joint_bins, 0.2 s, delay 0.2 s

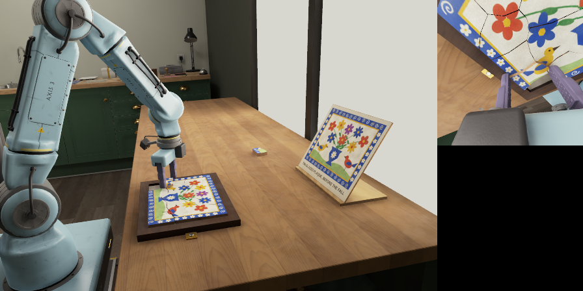R joints -25 15 5 128 -13 43 49, 381 181 38, 0 0 -100, -47 -88 0, 59. Torso joints 375. Base. Camera 358 -698 397, 18 94 -30, 98 -20 -5

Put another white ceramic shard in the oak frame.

128 128 128 128 128 128 128 255 128 128 128 128
